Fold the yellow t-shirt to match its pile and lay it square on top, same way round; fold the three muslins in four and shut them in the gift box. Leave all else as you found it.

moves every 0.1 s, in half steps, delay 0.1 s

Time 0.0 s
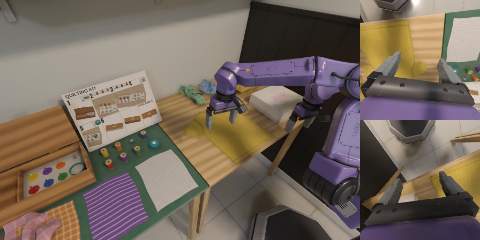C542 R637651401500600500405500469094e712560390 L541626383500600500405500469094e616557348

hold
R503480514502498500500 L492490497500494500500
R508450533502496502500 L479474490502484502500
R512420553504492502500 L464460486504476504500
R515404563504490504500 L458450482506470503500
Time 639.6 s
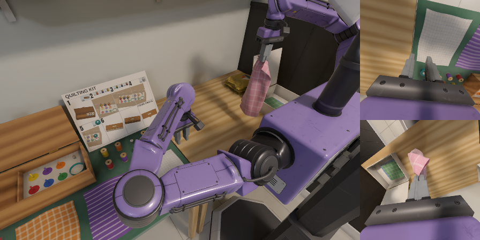C542 R589583437501600500404501474002e670554439 L501636370500600500416500446028e480587289

R435510459
R435512459500502502500
R437514458500504500500
R437516460e441488496
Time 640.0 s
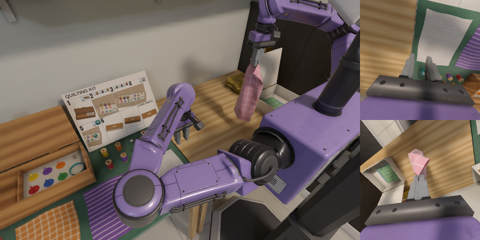C542 R579585431500600500403500475002e661551439 L501636370500600500416500446028e480587289

R439516458e439490496
R437516458500502502500e439494496
R437514460500504502500e441492492
R439514460e441492490
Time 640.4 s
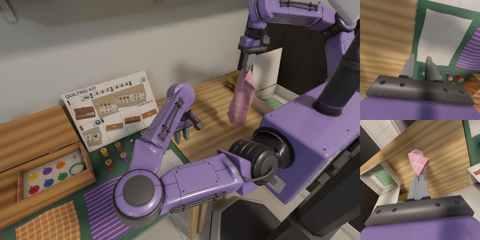C542 R569587424500600500403500477002e651549439 L501636370500600500416500446028e480587289

R439514460498504500500e438494486
R439516458500504500500e438494484
R437516458e438496483
R437518460500504502500e438498483
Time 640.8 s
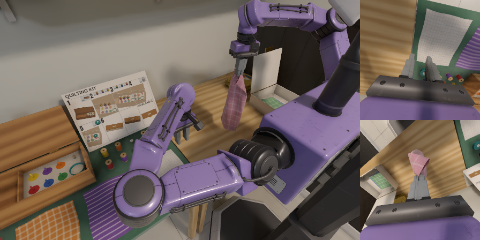C542 R559590418501600500402501479002e641548437 L501636370500600500416500446028e480587289

R439520460500506502500e440500482
R446520464
R461514474
R478508486
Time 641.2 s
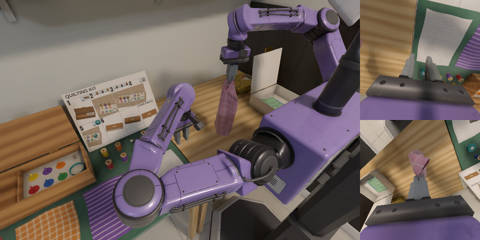C542 R550593412500600500402500481002e631547434 L501636370500600500416500446028e480587289

hold
hold
hold
hold
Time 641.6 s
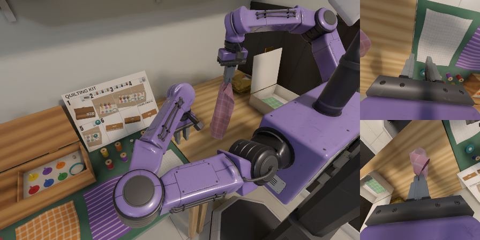C542 R548593411500600500402500482002e629547433 L501636370500600500416500446028e480587289

hold
R487510489500502500500
R472522481500504500500
R461538474
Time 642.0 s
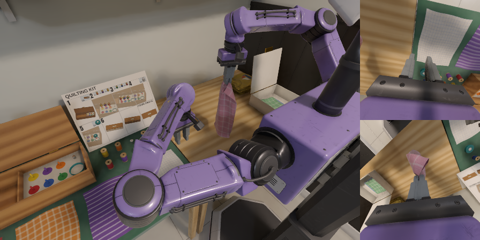C542 R547595410500600500402500482002e627547432 L501636370500600500416500446028e480587289

R461544474500504500500e459516494
R472536483500504500500
hold
R496508498
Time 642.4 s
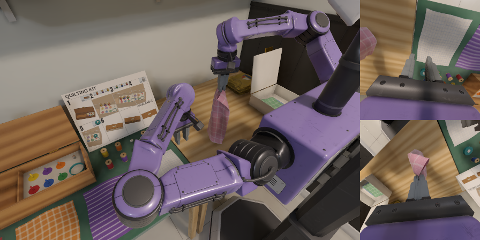C542 R542600407500600500401500484002e622549431 L501636370500600500416500446028e480587289

hold
hold
hold
hold
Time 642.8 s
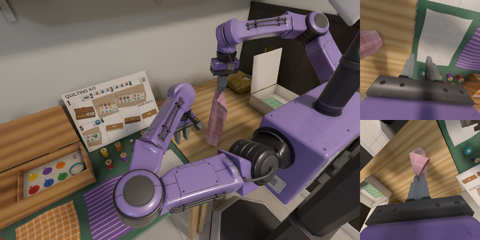C542 R541601406500600500401500484002e622550431 L501636370500600500416500446028e480587289

hold
hold
hold
hold
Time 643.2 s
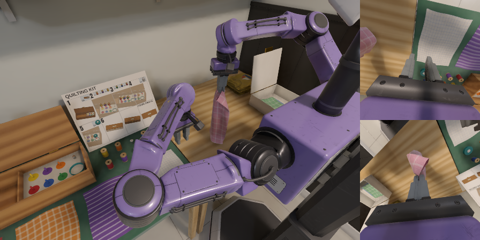C542 R541601407500600500401500484002e622550431 L501636370500600500416500446028e480587289

hold
hold
hold
hold
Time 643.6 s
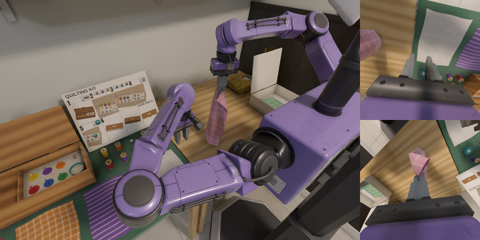C542 R541601407500600500401500484002e622550431 L501636370500600500416500446028e480587289

hold
hold
hold
hold
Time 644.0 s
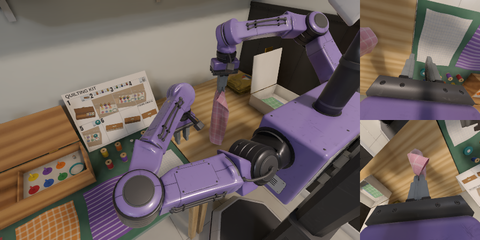C542 R541601407500600500401500484002e622550431 L501636370500600500416500446028e480587289

hold
hold
hold
hold
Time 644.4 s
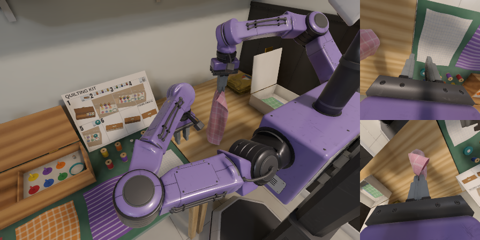C542 R541601407500600500401500484002e622550431 L501636370500600500416500446028e480587289

hold
hold
hold
hold
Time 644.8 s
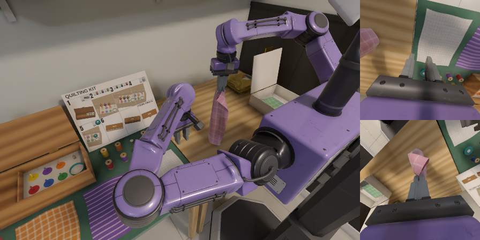C542 R541601407500600500401500484002e622550431 L501636370500600500416500446028e480587289

hold
hold
hold
hold
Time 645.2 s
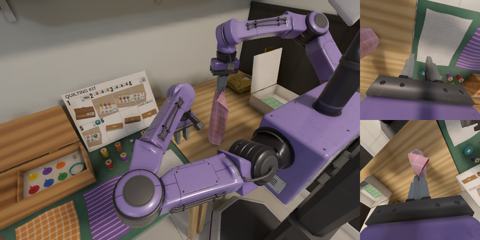C542 R541601407500600500401500484002e622550431 L501636370500600500416500446028e480587289

hold
hold
R511508505500498502500
R519516512498494504500
R528522517499492506500
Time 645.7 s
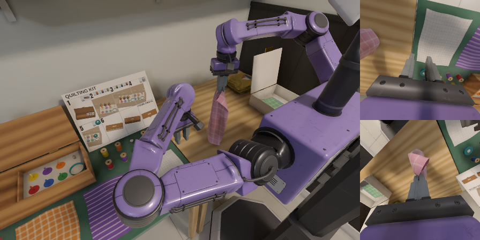C542 R542601407500600500401500484002e622550431 L501636370500600500416500446028e480587289

R530524521499492506500
R532524521499492506500
R532526521499492506500e538522534
R532524519499492506500e540524534
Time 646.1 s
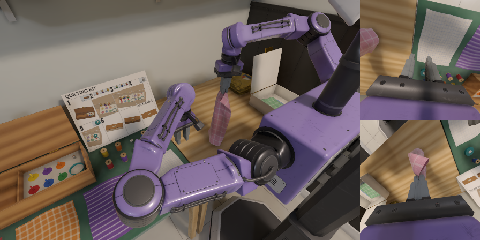C542 R546604409496600499402496480002e628552436 L501636370500600500416500446028e480587289

R532524521498492504500e538526532
R532524521498492504500
R532524521498492504500
R532524521499492506500
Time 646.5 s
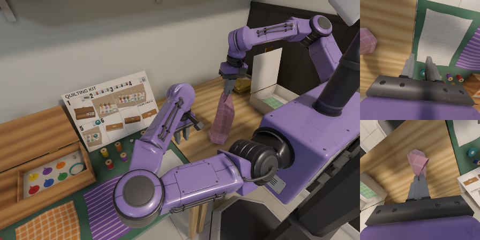C542 R551608413494600498403493476002e634555441 L501636370500600500416500446028e480587289

R534522520499492506500
R535522522499492506500
R535524522498492504500
R535524522498492504500e543530522
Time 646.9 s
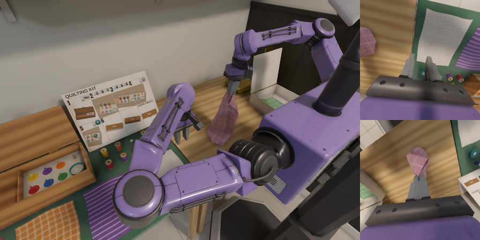C542 R556612416490599497405490471002e641559445 L501636370500600500416500446028e480587289

R535526522498492504500e543534522
R535524522498492504500
R535526522498494504500
R535526522498494504500
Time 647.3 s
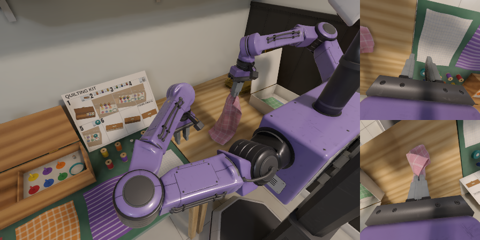C542 R562616419488599496406487467002e648564448 L501636370500600500416500446028e480587289

R534528520498494504500
R534528520498494504500
R535528522498494504500
R535528522498494504500e547536509
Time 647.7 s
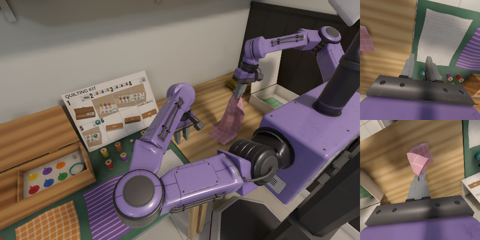C542 R567620423486599495408485464002e655568450 L501636370500600500416500446028e480587289

R535530524498494504500
R537530522498492502500
R537530524498492502500
R537530522498494502500
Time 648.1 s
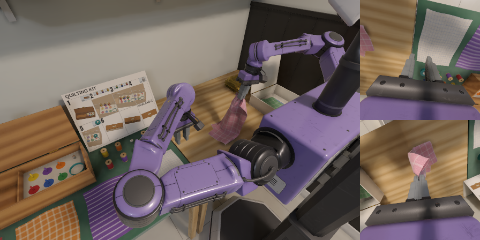C542 R573626427483598493410482461002e664574451 L501636370500600500416500446028e480587289

R539530524498494504500
R539530524498494504500
R541530526498494502500
R541530526e550536493
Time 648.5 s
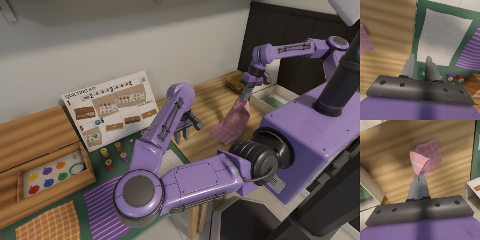C542 R579630431482598491412480458002e673579451 L501636370500600500416500446028e480587289

R543530528500496500500
R543532528500496500500
R545532529500494500500
R545532529
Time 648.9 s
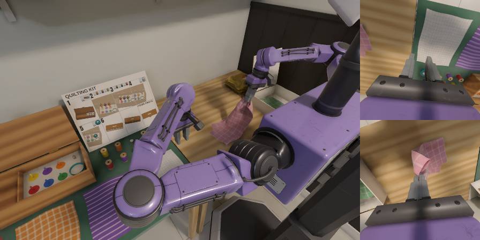C542 R585634435481598491413479456002e678583449 L501636370500600500416500446028e480587289

R547530529500496500500
R548530531500496500500
R548530531500496500500
R550528533
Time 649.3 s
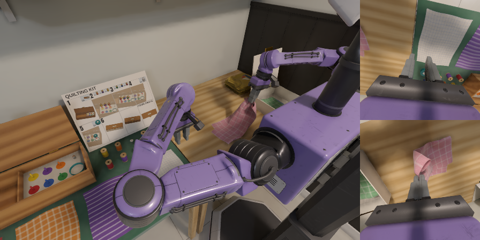C542 R592639439481598490414479454002e686587446 L501636370500600500416500446028e480587289

R550528533502496500500
R552528531
R552528531
R552526533500498498500
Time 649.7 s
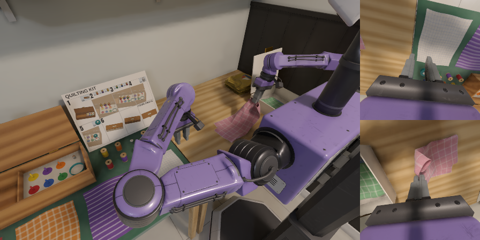C542 R600644444481598490415479452002e694591442 L501636370500600500416500446028e480587289

R550524533
R537516524
R522510514500498500500
hold
